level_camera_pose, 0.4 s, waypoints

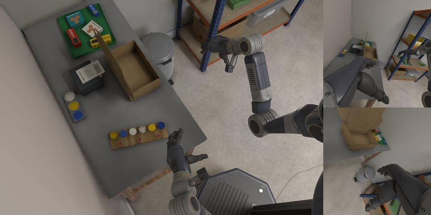R 221 1043 632, 9 99 15, -86 0 51, 96, tips 15 -12 123, 21 106 124, 4 106 125, -13 107 122, -28 104 102. L 96 931 227, 54 62 57, 70 4 -71, 96, tips 15 12 123, 21 -106 124, 4 -106 125, -13 -107 122, -28 -104 102. Base. Camera 2026, -1 93 36, 100 1 0
R555761408509599515414500551096t500500500i500500500m500500500r500500500l500500500 L524733307554562557570504429096t500500500i500500500m500500500r500500500l500500500 B500500500

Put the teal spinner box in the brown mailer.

R555761408509599514414500551096 L524733307554562557570505429096 B493387540
